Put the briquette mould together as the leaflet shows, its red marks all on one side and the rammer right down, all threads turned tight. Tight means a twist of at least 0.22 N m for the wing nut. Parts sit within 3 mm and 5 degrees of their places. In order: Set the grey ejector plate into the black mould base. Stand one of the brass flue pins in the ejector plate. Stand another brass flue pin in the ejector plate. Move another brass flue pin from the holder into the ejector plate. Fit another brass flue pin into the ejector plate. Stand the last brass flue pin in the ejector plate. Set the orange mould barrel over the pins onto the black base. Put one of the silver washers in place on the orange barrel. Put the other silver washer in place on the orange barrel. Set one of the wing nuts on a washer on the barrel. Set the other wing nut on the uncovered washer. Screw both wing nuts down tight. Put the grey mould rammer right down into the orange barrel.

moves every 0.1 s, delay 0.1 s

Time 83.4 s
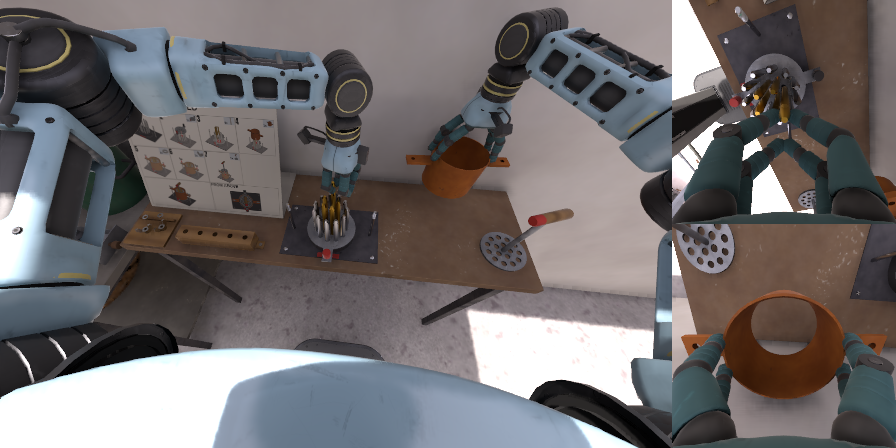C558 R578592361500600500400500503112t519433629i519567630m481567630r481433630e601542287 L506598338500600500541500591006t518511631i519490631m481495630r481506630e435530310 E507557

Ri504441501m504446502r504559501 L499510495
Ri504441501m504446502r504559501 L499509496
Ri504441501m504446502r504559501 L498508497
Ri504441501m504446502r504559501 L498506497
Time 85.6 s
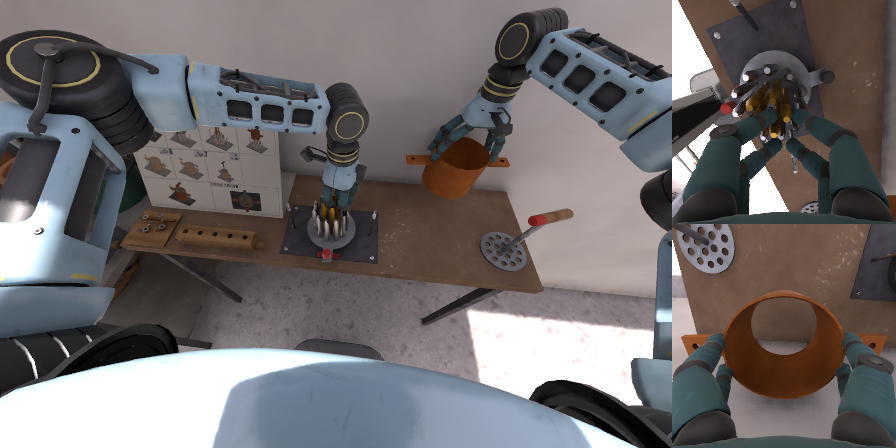C558 R578592361500600500400500503112t519433629i519567630m481567630r481433630e601542287 L506608337500600500541500591016t518517632i519485632m481489631r481512631e436534311 E507557

Ri504441501m504447502r504559501 L498466498i500499499m500496500
Ri504441501m504447502r504559501 L498470498r500502500
Ri504441501m504447502r504559501 L498480498e501491497
Ri504441501m504447502r504559501
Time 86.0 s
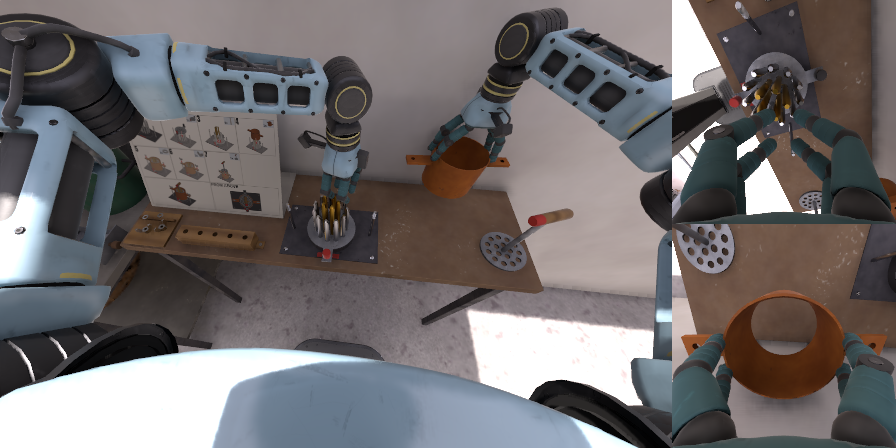C558 R578592361500600500400500503112t519433629i519567630m481567630r481433630e601542288 L506598337500600500541500591018t518517631i519483631m481484631r481516631e435531311 E507557

Ri504441501m504447502r504559501
Rt497537505i504441501m504447502r504559501
Ri504441501m504447502r504559501
Ri504441501m504447502r504559501
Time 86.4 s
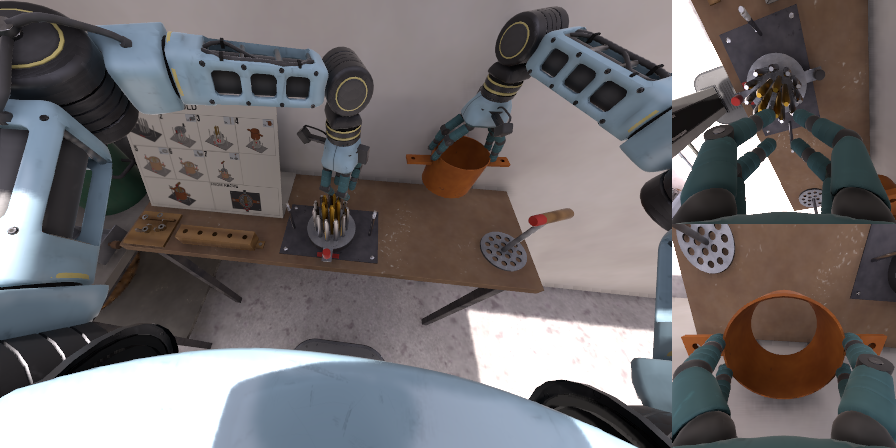C558 R578592361500600500400500503112t519433629i519567630m481567630r481433630e601542288 L506597337500600500541500591018t518517631i519483631m481484631r481516631e435529310 E507557

Ri504441501m504447502r504559501
Ri504441501m505447502r504559501
Ri504441501m505447502r504559501
Ri504441501m505447502r504559501
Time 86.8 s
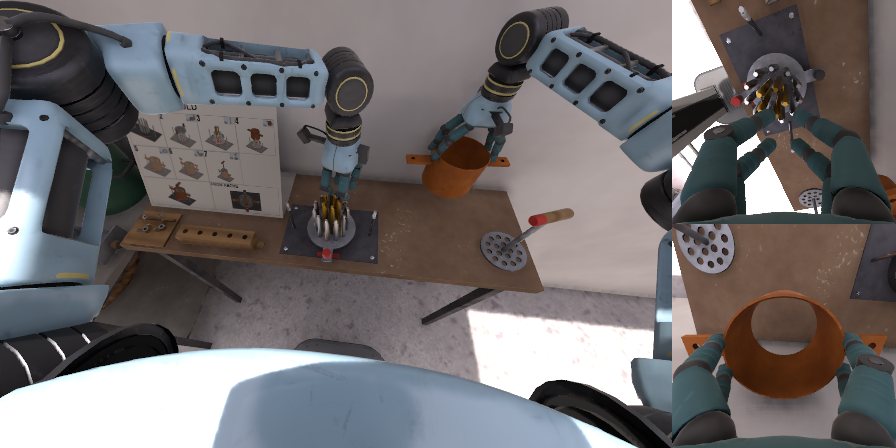C558 R578592361500600500400500503112t519433629i519567630m481567630r481433630e601542288 L506597337500600500541500591018t518517631i519483631m481484631r481516631e435529310 E507557

Ri505441501m505447502r505559501 Lt500507503i500493503m500493503r500508503
Ri505441501m505447502r505559501 Lt500523505i500477505m500477505r500524505
Ri505441501m505447502r505559501 Lt500535503i500461503m500460503r500540503
Ri505441501m505447502r505559501 Lt500541497i500458498m500457498r500542498
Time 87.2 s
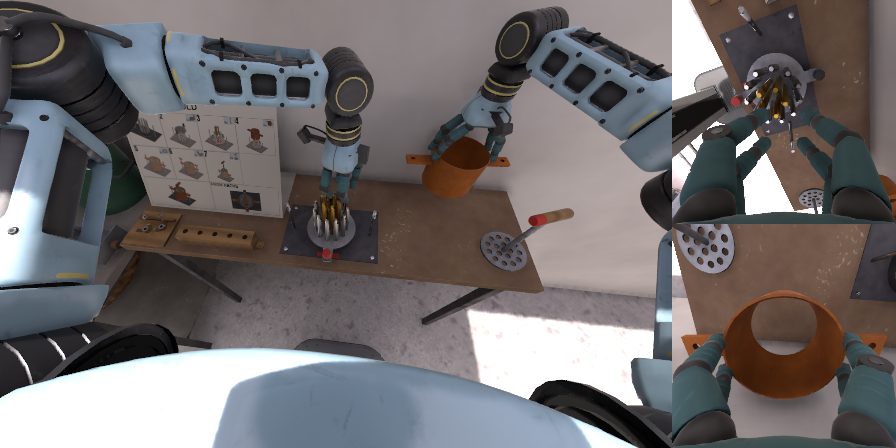C558 R578592361500600500400500503112t519433629i519567630m481567630r481433630e601542288 L506597337500600500541500591056t518537636i519465636m481466636r481535636e435529310 E507557

Ri505441501m505447502r505559501 Li500468495r500531495
Ri505441501m505447502r505559501 Lt500516496i500482496r500517496
Ri505441501m505447502r505559501
Ri505441501m505448502r505559501 Li500497499m500497499r500503499
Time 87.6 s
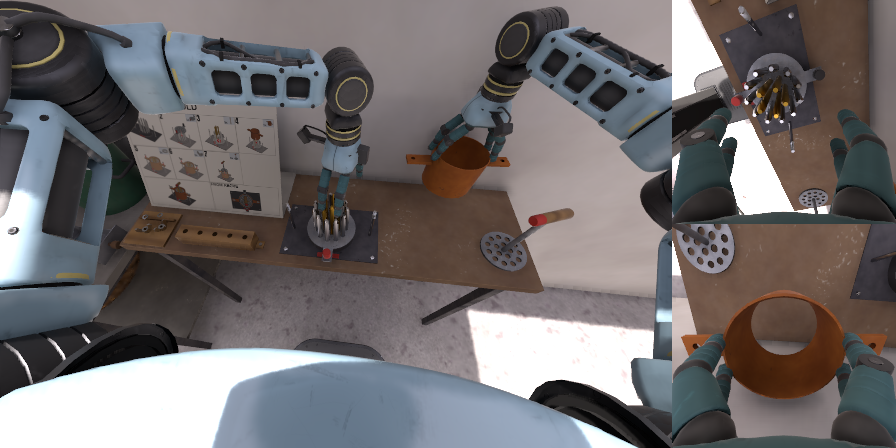C558 R578592361500600500400500503112t519433629i519567630m481567630r481433630e601542288 L506597337500600500541500591112t518565631i519435632m481436632r481564632e435529310 E507557

Ri505441501m505448502r505559501
Ri505441501m505448502r505559501
Ri505441501m505447503r505559501
Ri505441501m505447503r505559501
Ri505441501m505448503r505559501
R493491496i505441501m505448502r505559501 L493499499500498500500t500489500i500511500m500510500r500489500
R482483492i505441501m505448503r505559501 L481499500500494500500t500488500i500512500m500512500r500488500
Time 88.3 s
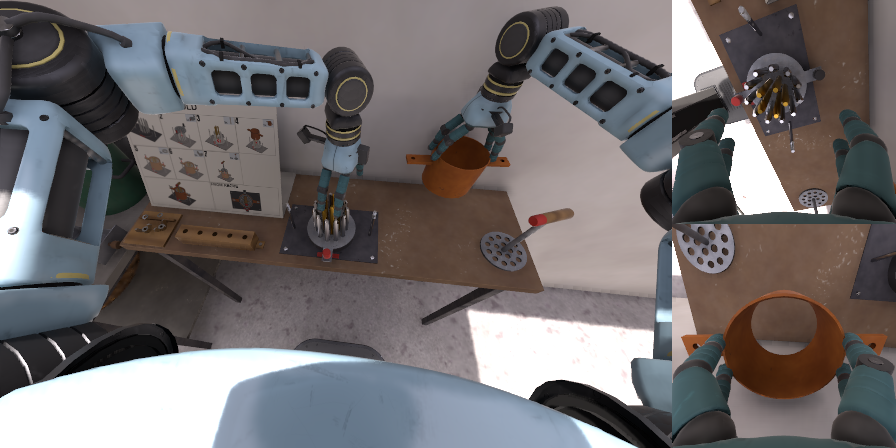C558 R578592361500600500400500503112t519433629i519567630m481567630r481433630e601542288 L506597337500600500541500591112t518566631i519434631m481435631r481566631e435529310 E507557

R468474488i505441501m505448503r505559501 L467499501500490500500t500489500i500511500r500488500
R456466484500501500500i505441501m505448503r505559501 L454499502500486500500t500489499i500511499m500510499r500489499
R448463482i505441501m505448503r505559501 L445499502500484500500t500489498i500511499m500510499r500489499e458500488
R443463480500502500500i505441501m505448503r505559501 L440499503500481500500t500488493i500511496m500511497r500489494e455500484
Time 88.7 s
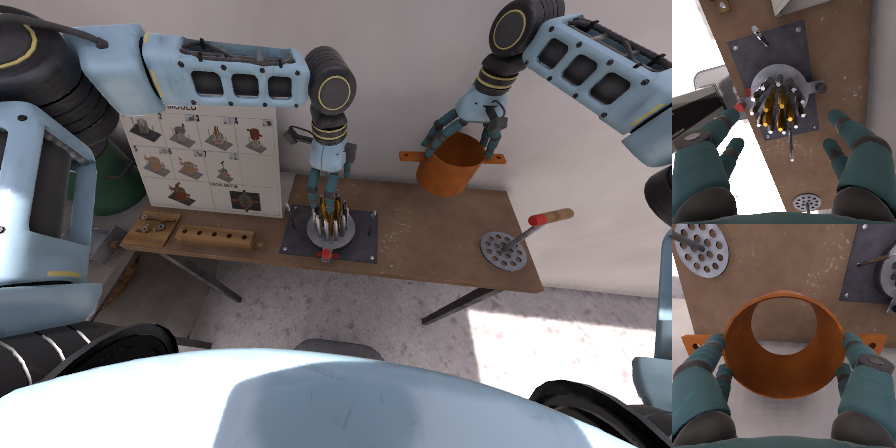C558 R571587359500600500400500503112t519433629i519567630m481567630r481433630e600540288 L498597338500600500533500594089t518552631i519447631m481447632r481552631e428529308 E507557

R439467479i505441501m505448503r505559501 L438500504500480500500t500485485i500512488m500511490r500487487e453501480
R436474477i505441501m505448503r505559501 L436500504500479500500t500484483i500517482m500515484r500483482e455504478
R432481477500501500500i505441501m505448503r505559501e473489512 L436501504500479500500t500487486i500515484m500515483r500486485e456506475
R429488475500502500500i505441501m505448503r505559501e470491513 L435504504500479501500t500491491i500512488m500513487r500489489e460509475
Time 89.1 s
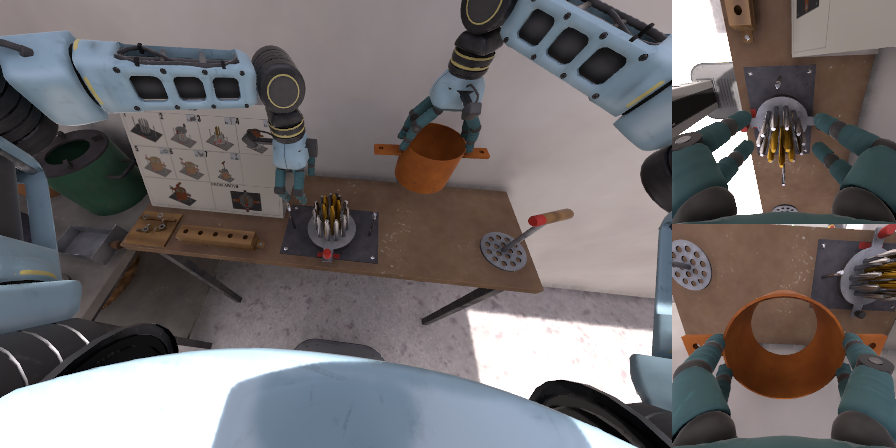C558 R553578353500600500400500505112t519433629i519567630m481567630r481433630e596536290 L480597340501600500513500599055t519533618i519462622m481461624r481537621e413530302 E507557

R427492475i505441501m505448503r505559501e466493513 L436507504500479501500t500492495i500509492m500509491r500491493e462511474
R427495475500502501500i505441501m505448503r505559501e463494513 L436510504500480501500t500497498i500508496m500509495r500492496e465513474
R427496475i505441501m505448503r505559501e459495513 L437512504500480501500t500496499i500502498m500507497r500498498e469514474
R428496475500502501500i505441501m505448503r505559501e455495511 L438514504500480501500t500497500i500504499m500503499r500496499e471515474
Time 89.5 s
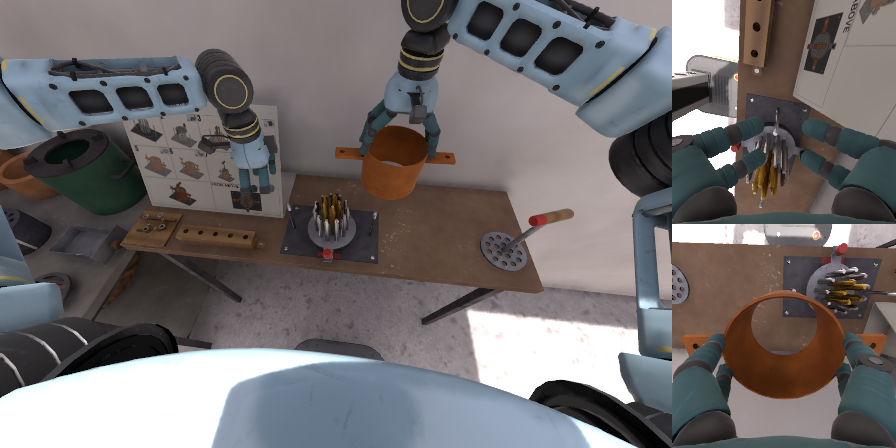C558 R531576346501600500400501508112t519433629i519567630m481567630r481433630e586533294 L460599341501600500489500599031t519523609i519476610m481475610r481524610e400533294 E507557

R430500475i505441501m505448503r505559501e454497510 L438515503500480501500t500499500i500501499m500501499r500499499e475516474
R436507477i505441501m505448503r505559501e456501508 L439516503500480501500t500498499i500505498m500504498r500495498e477516475
R448518481500501501500i505441501m505448503r505559501e464507507 L439516504500480501500i500501499m500502499r500499499e480515476
R467532487i505441501m505448503r505559501e478514506 L439517504500480501500t500497498i500503498m500504498r500497498
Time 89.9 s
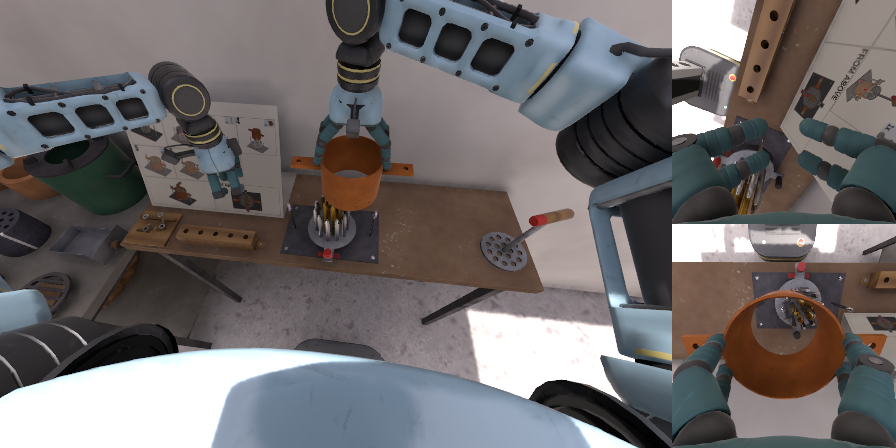C558 R509577339501600500400501509112t519433629i519567630m481567630r481433630e573532298 L440604343501600500468500595026t519521609i519479609m481479609r481521609e391538285 E507557

R484542493i505441501m505448503r505559501e491520505 L440517504500480501500t500500501i500500501m500500501r500500501
R496549496i505441501m505448503r505559501e498522505 L441517504500480501500
R501547498i505441501m505448503r505559501e501522504 L440517504500479501500
R502539498i505441501m505448503r505559501e501518503 L439517504500479501500
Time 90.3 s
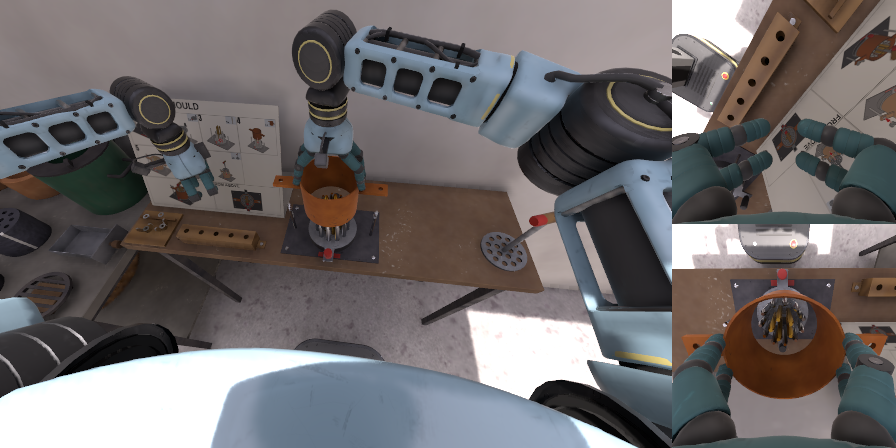C558 R500589336500600500401500510112t519433629i519567630m481567630r481433630e568538299 L421609345501600500448501586023t519520609i519480608m481481609r481520608e386542278 E507557

R501527498i505441501m505448503r505559501e500515502 L439517504500480501500
R501514498i505441501m505448503r505559501e497508502 L439517504501480501500
R501505498t496537505i505441501m505448503r505559501e497503501 L439517504501480501500
Ri505441501m505448503r505559501 L439516504501480501500
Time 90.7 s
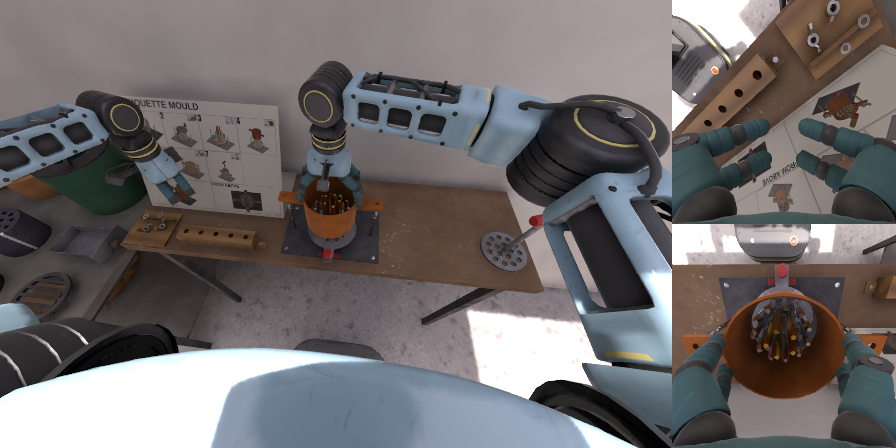C558 R500601336500600500401500510112t519433629i519567630m481567630r481433630e569543300 L401615347501600499430501572024t519520609i519480609m481480609r481520609e383546273 E507557

Ri505441501m505448503r505559501 L440516504501480501500
Rt497537505i505441501m505448503r505558501 L440516504501480501500
Ri505440501m505448503r505558501 L444518504500481501500
Ri505440501m505448503r505558501 L451521504501484501500
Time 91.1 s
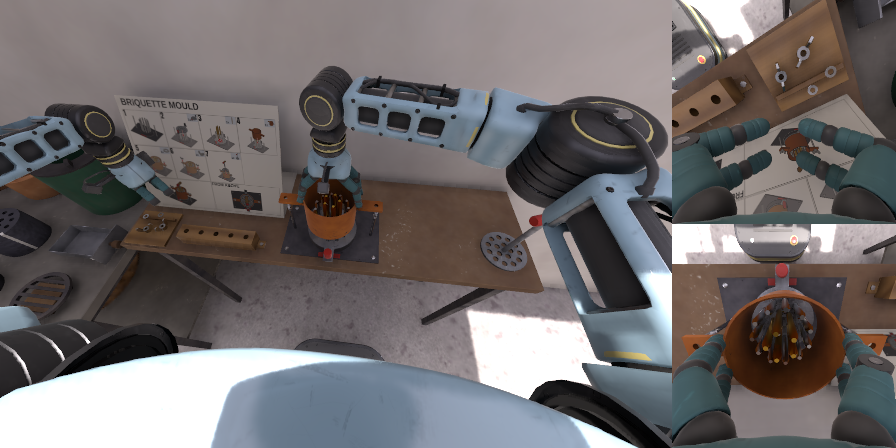C558 R500602336500600500401500510112t518433629i519567630m481567630r481433630e569543300 L380622349501600500415501552024t519520609i519480609m481480609r481520609e384548275 E507557

Ri505440501m505448503r505558501e498498500 L460525503501487501500e510513519
Ri505440501m505448503r505558501 L470527502501490501500
Ri505440501m505448503r505558501 L479528501501493501500
Ri505440501m505448503r505558501 L489526500
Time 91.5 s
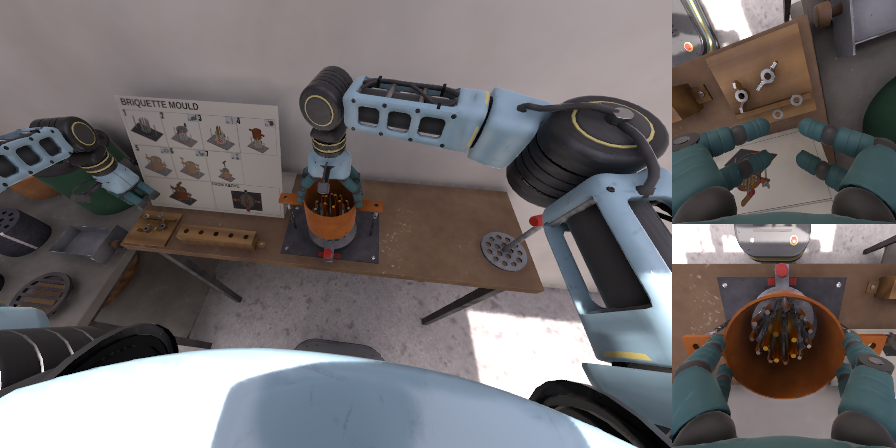C558 R500602336500600500401500510112t518433629i519567630m481567630r481433630e569543300 L367629350501600500409501540024t519520609i519480609m481480609r481520609e386550278 E507557

Ri505440501m505448503r505558501 L495521500501498501500
Ri505440501m505448503r505558501 L499513499
Ri505440501m505448503r505558501 L501507499
Ri505440501m505448503r505558501
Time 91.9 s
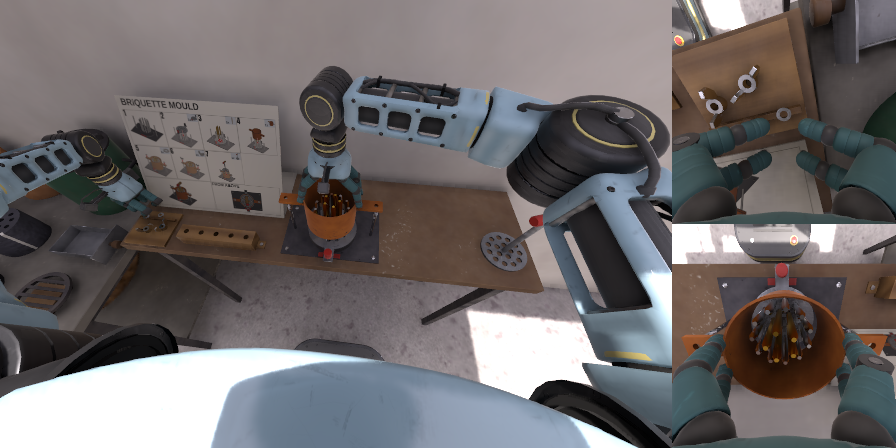C558 R500602336500600500401500510112t518433629i519567630m481567630r481433630e569543300 L364637350501600500407501537024t519520609i519480609m481480609r481520609e388554282 E507557

Ri505440501m505448503r505558501 L501500498
Ri505440501m505448503r505558501
Ri505440501m505448503r505558501
Ri505440501m505448503r505558501
Ri505440501m505448503r505558501
Ri505440501m505448503r505558501
Ri505440501m505449503r505558501
Ri505440501m505449503r505558501
Ri505440501m505449503r505558501
Ri505440501m505449503r505558501
Ri505440501m505449503r505558501 L502497498
R502495498i505440501m505449503r505558501 L503497498
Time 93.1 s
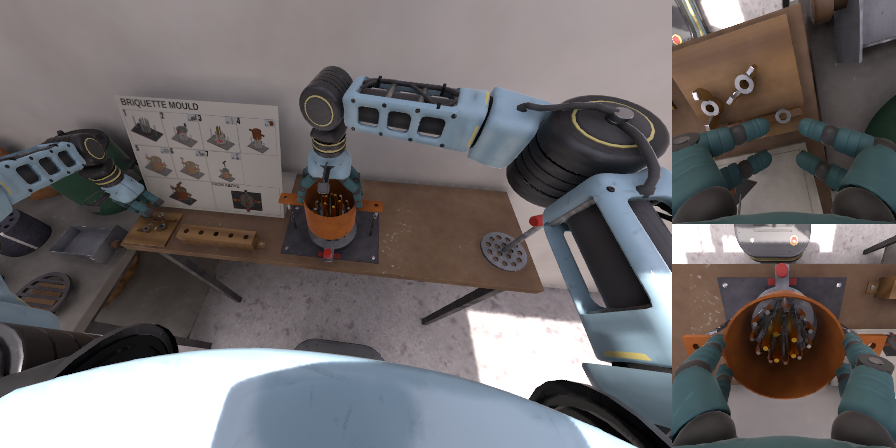C558 R500602336500600500401500510112t518433629i519567630m481567630r481433630e569543300 L364638350500600500407500537024t519520609i519480609m481480609r481520609e388554282 E507557

Ri505440501m505449503r505558501 L504497498
Ri505440501m505449503r505558501
Ri505440501m505449503r505558501
Ri505440501m505449503r505558501
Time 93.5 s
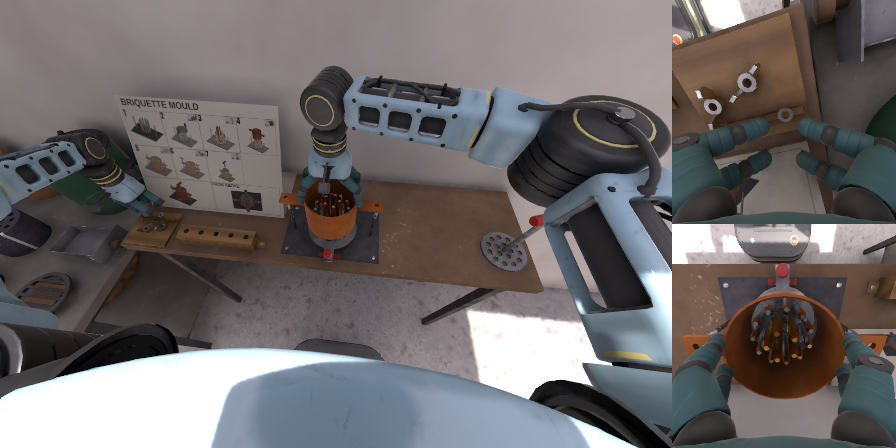C558 R500602336500600500401500510112t518433629i519567630m481567630r481433630e569543300 L365637350500600500407500537024t519520609i519480609m481480609r481520609e388554282 E507557

Ri505440501m505449503r505558501
Ri505440501m505449503r505558501
R502497497i505440501m505449503r505558501 L501500497
R503501495i505440501m505449503r505558501 L500504496
R503505495501500499500i505440501m505449503r505558501 L500507496
R503508496i505440501m505449503r505558501 L500509496
R502509497i505440501m505449503r505558501 L501507497
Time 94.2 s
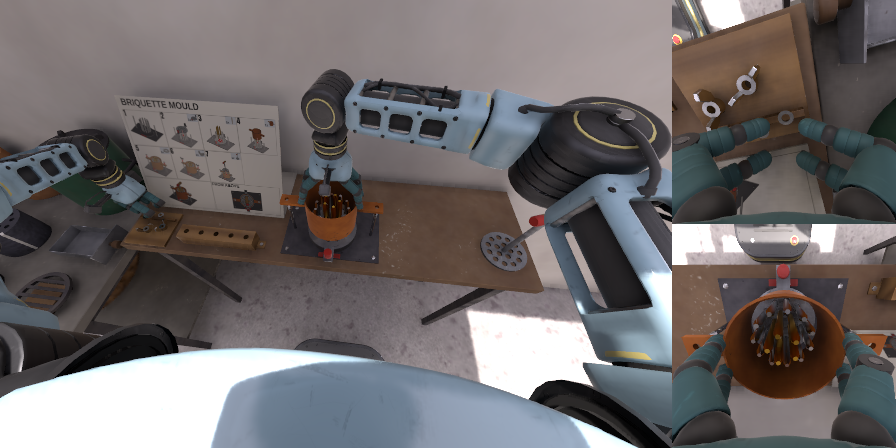C558 R501603335500600500400500510112t518433629i519567630m481567630r481433630e569543300 L364639350500600500407500537024t519520609i519480609m481480609r481520609e388554282 E507557

R501511498i505440501m505449503r505558501 L501505497
R501513498i505440501m505449503r505558501 L501502498t500495500i500505500m500505500r500495500
R501514498i505440501m505449503r505558501
R501512498i505440501m505449503r505558501 L501500498500499500500t500495500i500505500m500505500r500495500
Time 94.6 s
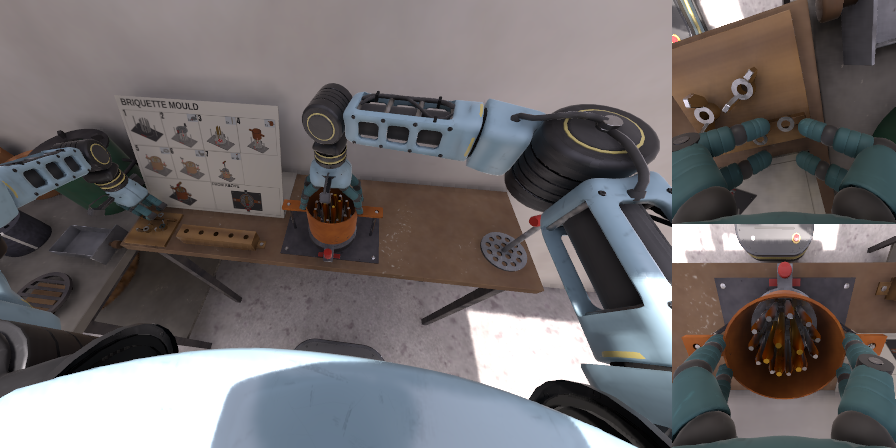C558 R501608335501600501401501510112t518433629i519567630m481567630r481433630e569545300 L364641350500600500407500537023t519519609i519481609m481481609r481519609e388555282 E507557

Ri505440501m505449503r505558501 Lt500495500i500505500m500505500r500495500
Ri505440501m505449503r505558501 L501500498500500500500t500495500i500505500m500505500r500495500
Ri505440501m505449503r505558501 Lt500495500i500505500m500505500r500495500
Ri505440501m505449503r505558501 Lt500495500i500504500m500505500r500495500
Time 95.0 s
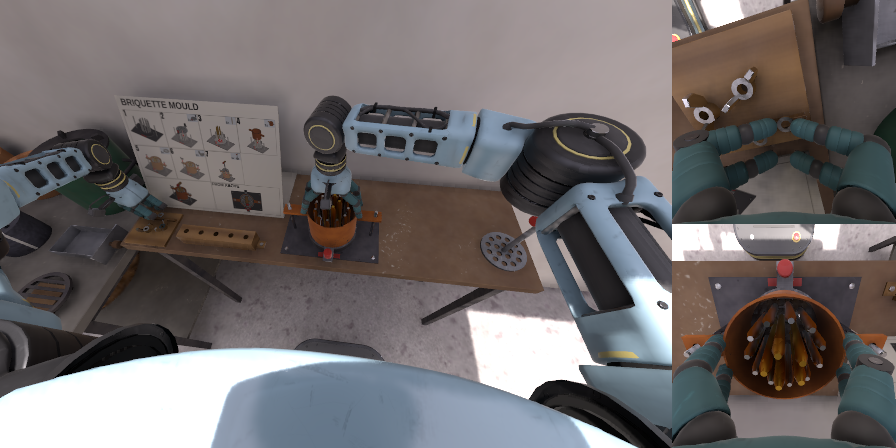C558 R501612335501600501401501510112t518433629i519567630m481567630r481433630e569548301 L364641350500600500407500536008t519511609i519488609m481488609r481512609e388556283 E507557

Ri504440501m505449503r505558501 Lt500496501i500504501m500505500r500495500
Ri504440501m505449503r505558501 Lt500501500i500499500m500505500r500495500
Rt498538505i504440501m505449503r504558501 Lm500505500r500495500
Ri504440501m505449503r504558501 Lt500498498i500503497m500501498r500499498
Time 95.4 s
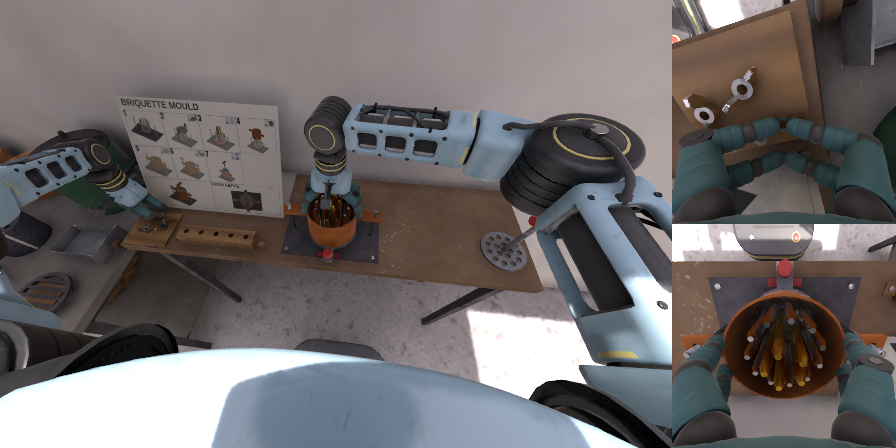C558 R501612335501600501401500510112t518433629i519567630m481567630r481433630e569548301 L364641350500600500407500537005t519510610i519488610m481493609r481508609e388556283 E507557

Ri504440501m505449503r504558501 Lt500496499i500505498m500502497r500498497
Ri504440501m505449503r504558501 Lt500496499
Ri504440501m505449503r504558501
Ri504440501m505449503r504558501 L501499498i500505497
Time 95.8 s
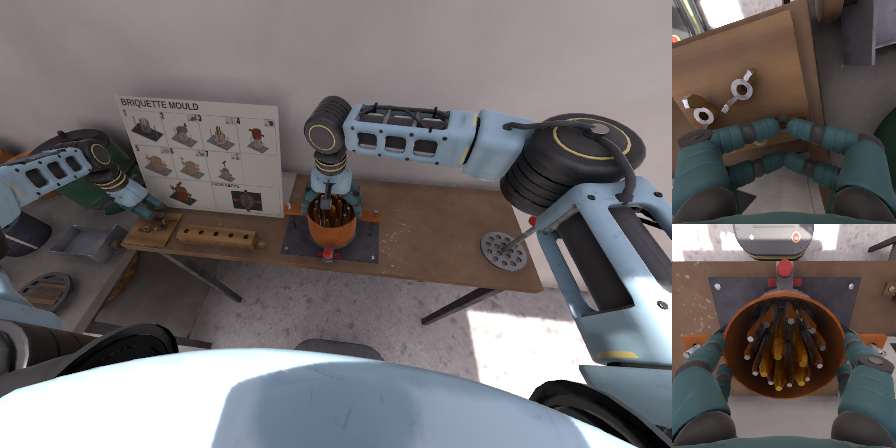C558 R501612335501600501401500510112t519433629i519567630m481567630r481433630e569548301 L364641350500600500407500537005t519510609i519488609m481494608r481507608e388556283 E507557

Ri504440501m505449503r504558501 L501496498
Ri504440501m505449503r504558501 L501493498
Ri504440501m505449503r504558501 L501490498
Ri504440501m505449503r504558501 L501487498
Ri504440501m505449503r504558501 L501486498
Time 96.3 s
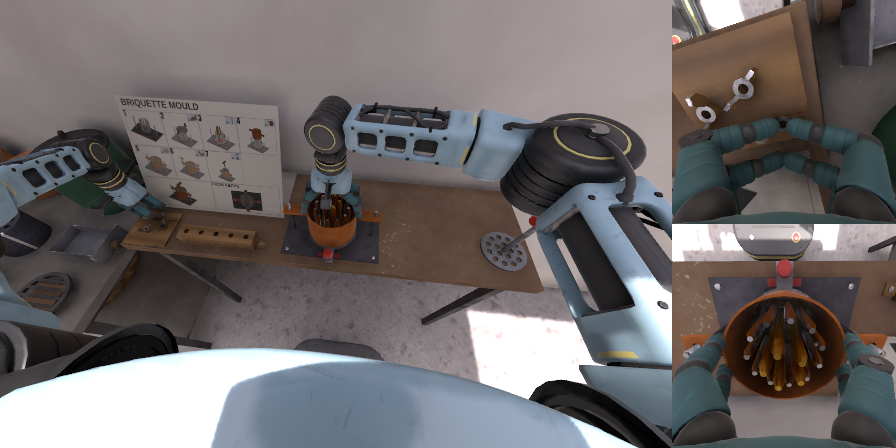C558 R501612335501600501401500510112t519433629i519567630m481567630r481433630e569548300 L364640350500600500407500537005t519510609i519488609m481494608r481507608e388555282 E507557

Ri504440501m505449503r504558501 L501487498
Ri504440501m505449503r505558501
Ri504440501m505449503r505558501 L501494499
Ri504440501m505449503r505558501
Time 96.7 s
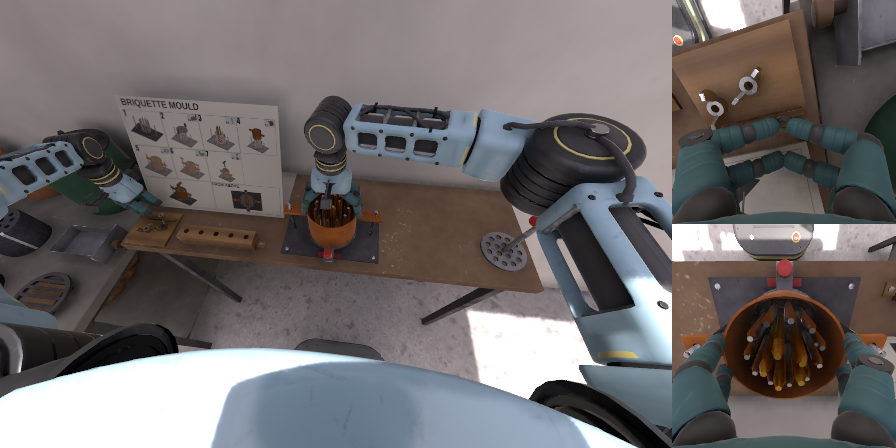C558 R501612335501600501401500510112t519433629i519567630m481567630r481433630e569548301 L364636350500600500407500537005t519510609i519488609m481494608r481507608e387554281 E507557

Ri504440501m505449503r505558501 L501497498
Ri504440501m505449503r505558501
Ri504440501m505449503r505558501
Ri505440501m505449503r505558501
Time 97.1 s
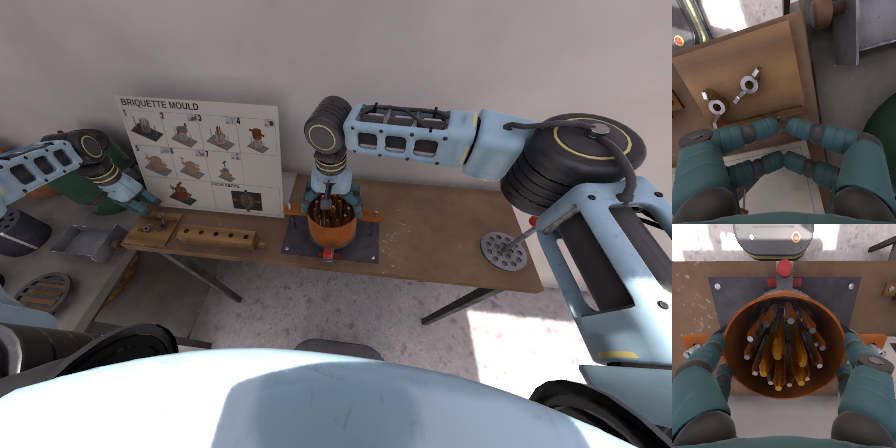C558 R501612335501600501401500510112t519433629i519567630m481567630r481433630e569548300 L364636350500600500407500537005t519510609i519488609m481494608r481507608e387554281 E507557

Ri505440501m505449503r505558501
Ri505440501m505449503r505558501
R501501498t498530505i503451504m503459505r503547504 L502497498
Rt499511503i501482505m501485504r501517505 L506484498
Rt500499500i500501500m500501500r500499500 L513469497500501500500
Rt500497500i500503499m500503499r500497499 L534462496500504500500
R501498499t500495499i500504498m500504498r500495498 L557463494500507500500
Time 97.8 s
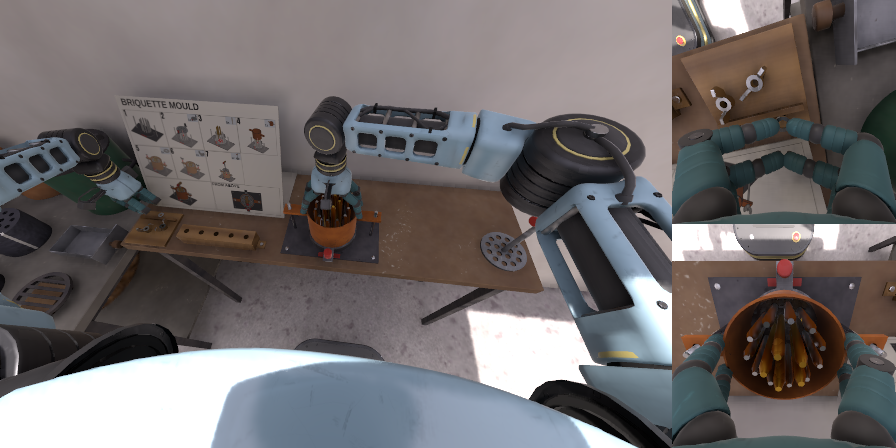C558 R501612335501600501401501510112t519432629i519569629m481569629r481432630e569548301 L366633350500600500407500537005t519510609i519488609m481494608r481507608e386552279 E507557

R501486499t500487492i500513491m500513492r500487491 L576468493500509500500e493490485
R502469499t500497498i500501499m500501499r500498499 L586472493500510500500e497491491
R506454498500498500500t500508504i500488504m500499500r500502501 L591474492500511500500e502490501
R514447496500493500500t500513507i500488507m500498501r500501501 L592475491500511499500
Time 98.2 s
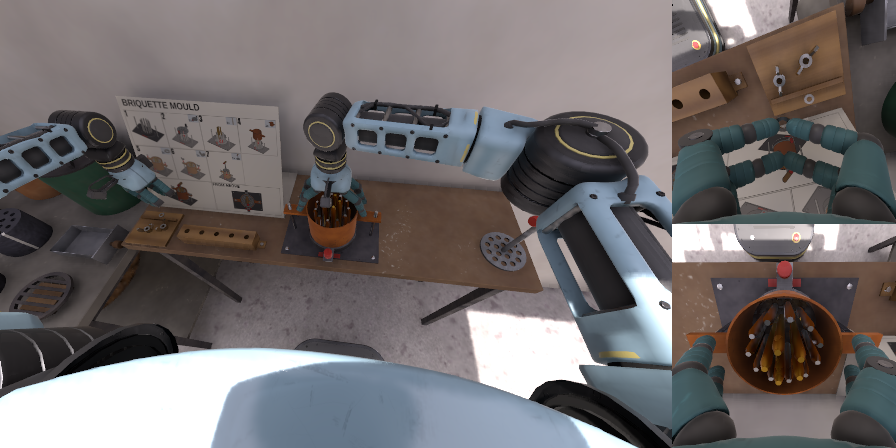C558 R501609336501600501401501510112t519422624i519577624m481577625r481423625e569547301 L385623349500600500410499544005t519510609i519488609m481494608r481507608e383550273 E507557

R532456493500483500500t500512505i500490505 L593476490499511499500
R551471490500471500500t500504502i500494502e548488488 L593476490499511499500
R567486487499463500500t500505502i500492503m500494503r500508504e560495483 L594476491499511499500
R575494486499459500500t500518504i500470505m500473509r500531509e565500477 L594476491499511499500
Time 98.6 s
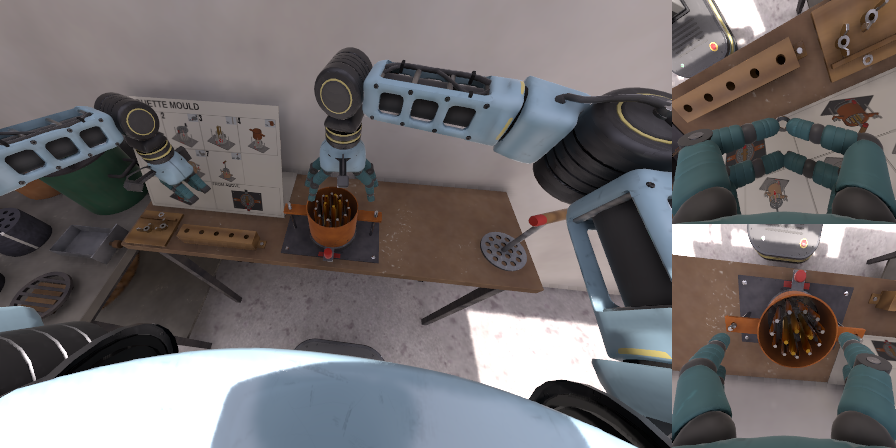C558 R509595334500600501400500496112t519436631i519564631m481575626r481425626e578540299 L414615347499600501416499554005t519510609i519488609m481494608r481507608e385546277 E507557

R578497485499457499500t500502500i500499500m500491505r500511505e564504472 L594477490499511499500
R578498485499456499500t500498498m500493502r500504501e563506466 L593479490499511499500
R578498484500456499500t500501499i500498499m500487502r500510501e558505462 L593481490500511499500
R578498484499456499500t500518502i500473500m500467502r500531502 L594484490500511499500
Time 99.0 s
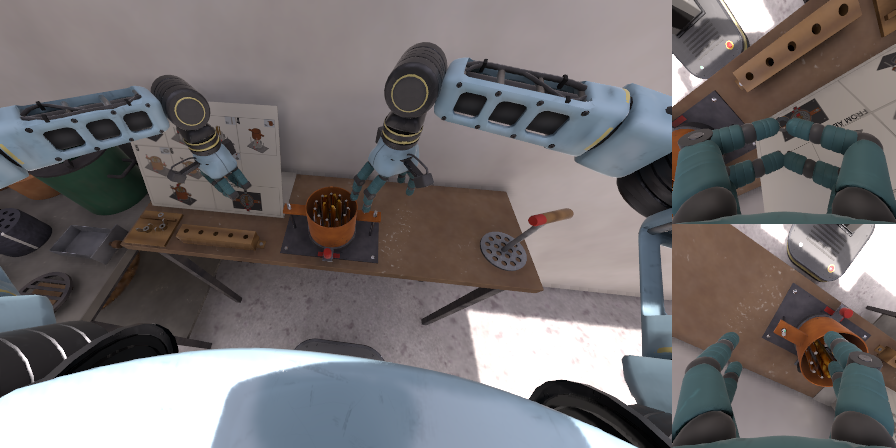C558 R535593330499600501415500447100t519441632i519557633m481561632r481439632e603541288 L446606344499600500424499565005t519510609i519488609m481494608r481507608e395540291 E507557

R579498484500456499500t500497499i500505498m500502499r500498499 L595489490500511499500e556484544
R579498485499456499500 L596493490500511499500e564488543
R577498485500457499500 L597496491500511499500e570490539
R573498486499459499500 L596498491500511499500e574495534
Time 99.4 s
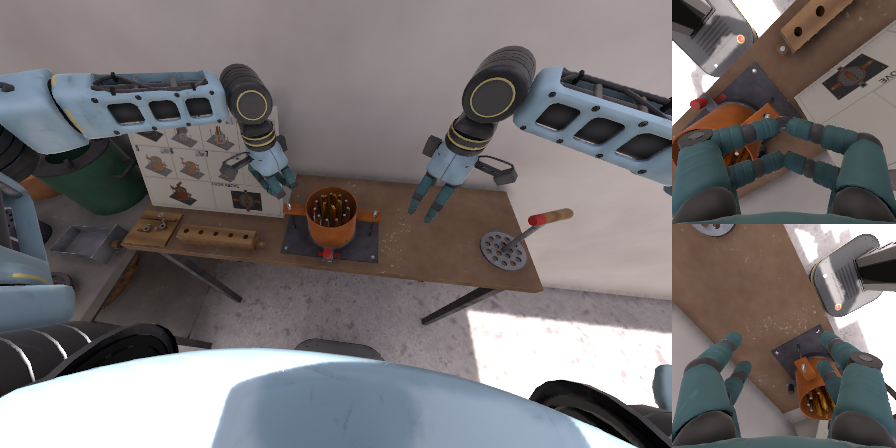C558 R556592326499600501444500417092t519444633i519551633m481552634r481448634e615542276 L471603342499600500431499572005t519510609i519488609m481494608r481507608e408536302 E507557

R561499487500465499500 L596500490499511499500e578500528
R548499490500473499500 L596500490500512499500e583505522
R530500493500483499500 L596501490500512499500e585508514
L594502490500511498500e587510506
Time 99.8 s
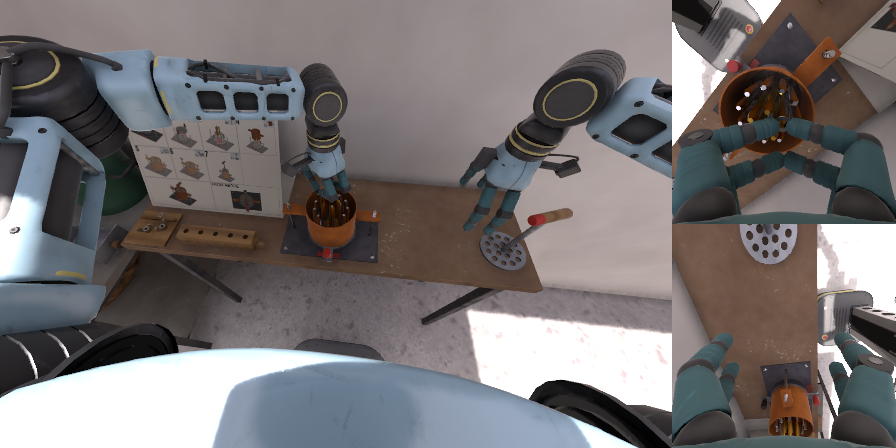C558 R576592323499600501481500402106t519439631i519561631m481561631r481439632e624545262 L501603340499600500440499580005t519510609i519488609m481494608r481507608e431535312 E507557

L584510490500510498500e580513499
R500499499500499499500 L570520491500508498500
L546528493
L525530496
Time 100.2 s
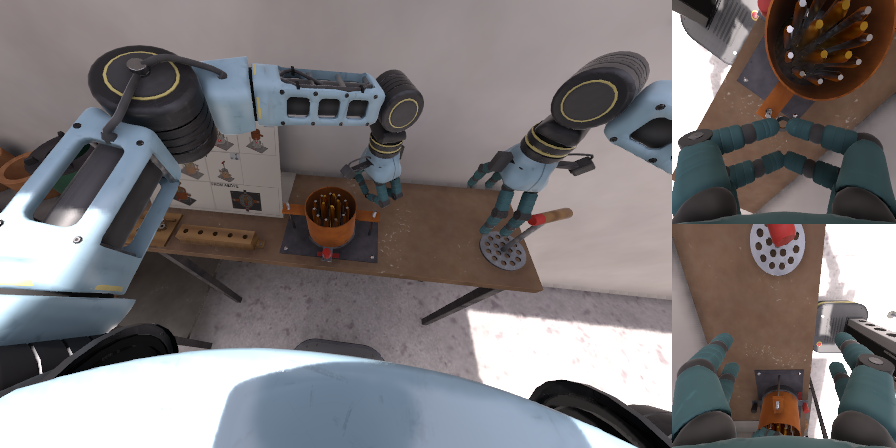C558 R580592322499600500489500401106t519439631i519561631m481561631r481439631e625545260 L528605338499600499450500586005t519510609i519488609m481494608r481507608e456538313 E507557

L510524498
L503516499501501499500
hold
hold
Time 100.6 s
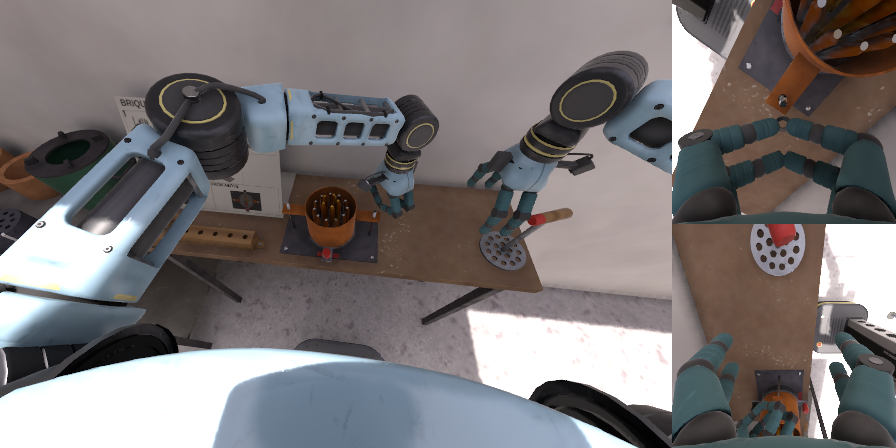C558 R580592322500600500489500401106t519439631i519561631m481561631r481439631e625545260 L534613337500600500451500587005t519510609i519488609m481494608r481507608e463544312 E507557

hold
hold
hold
hold
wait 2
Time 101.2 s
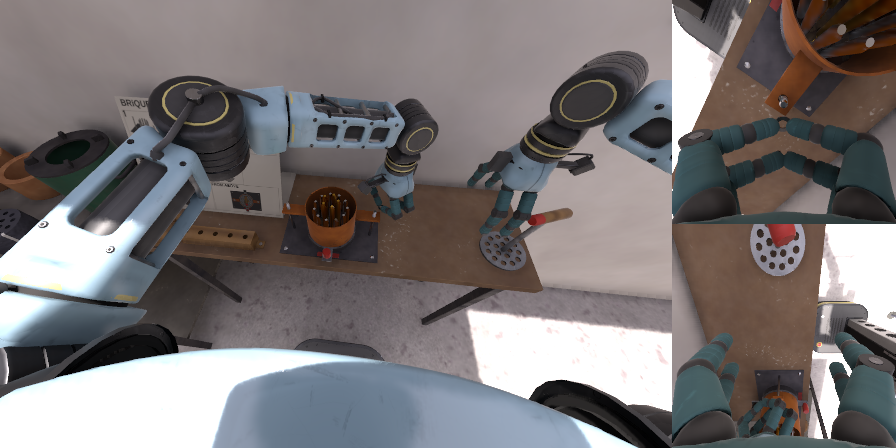C558 R580592322500600500489500401106t519439631i519561631m481561631r481439631e625545260 L534614337500600500452500588005t519510609i519488609m481494608r481507608e463544312 E507557

hold
R498500499 L497500499
R497500500
L497500500
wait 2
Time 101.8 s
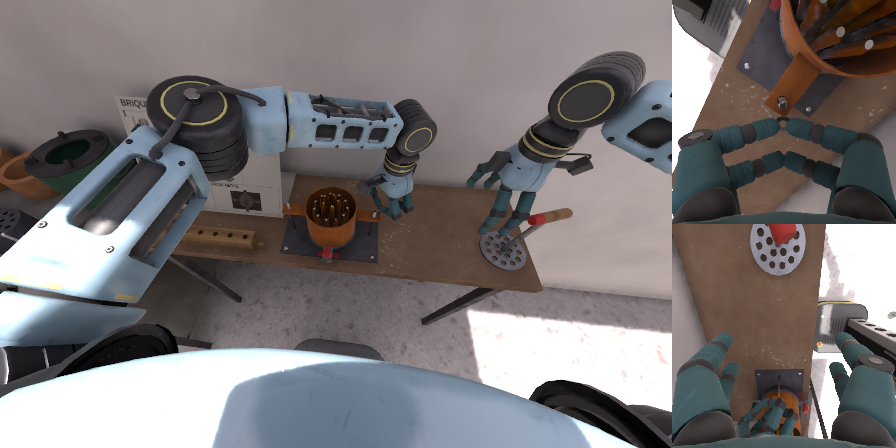C558 R580592322500600500489500401106t519439631i519561631m481561631r481439631e625545261 L534614338500600500452500588005t519510609i519488609m481494608r481507608e463544312 E507557

Lt500496497i500504498
hold
L498500498
L493500495
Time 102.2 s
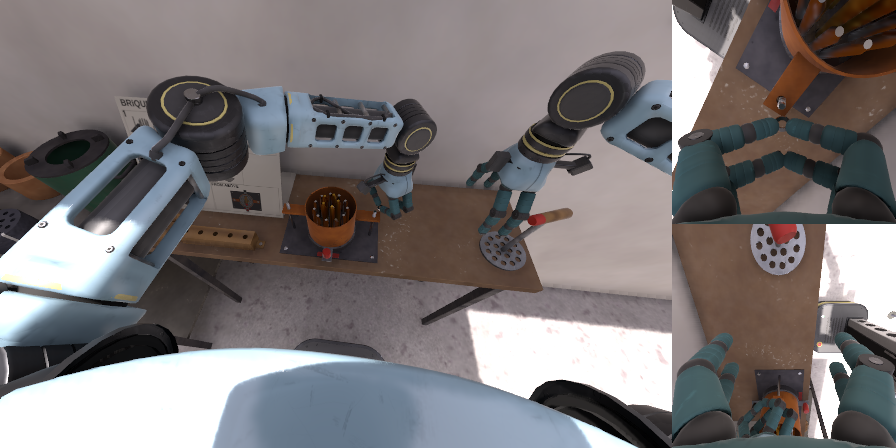C558 R580592322500600500489500401106t519439631i519561631m481561631r481439631e625545261 L534614338500600500452500588005t519509609i519488610m481494608r481507608e463544312 E507557

L488500493
L487500493
hold
L494502497
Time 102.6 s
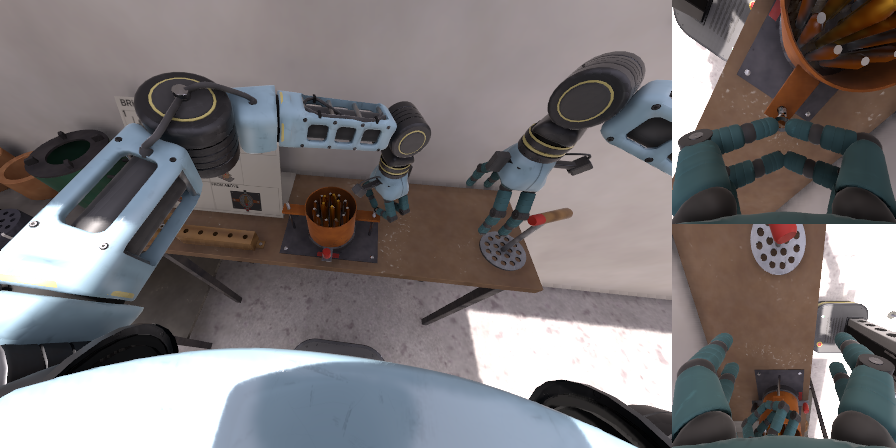C558 R580592322500600500489500401106t519439631i519561631m481561631r481439631e625545261 L531614336500600500452500588005t519509608i519487610m481494608r481507608e460543313 E507557

L497504498t500498499i500506496
L498505498
L499505499
L499504499
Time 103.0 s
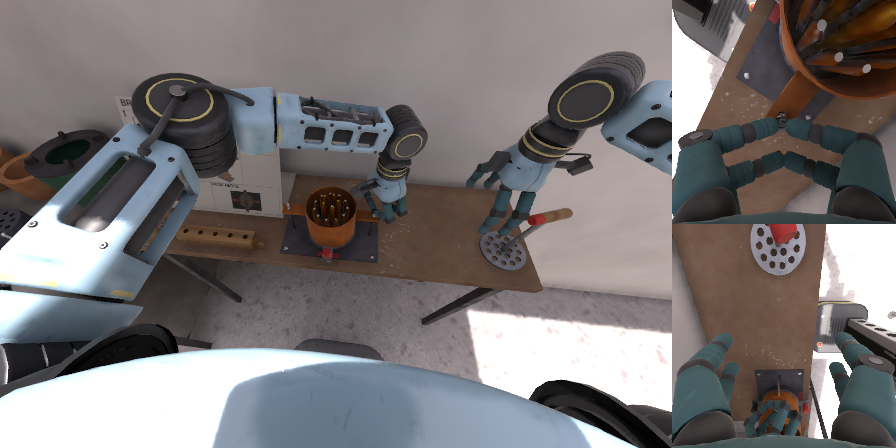C558 R580592322500600500489500401106t519439631i519561631m481561631r481439631e625545261 L530616336500600500452500588005t519509609i519488610m481494608r481507608e459544313 E507557

hold
hold
hold
Rt500506500i500494500m500495500r500505500 L499502499
Rt500512500i500488500m500489500r500511500 L499505499t500499499i500505497
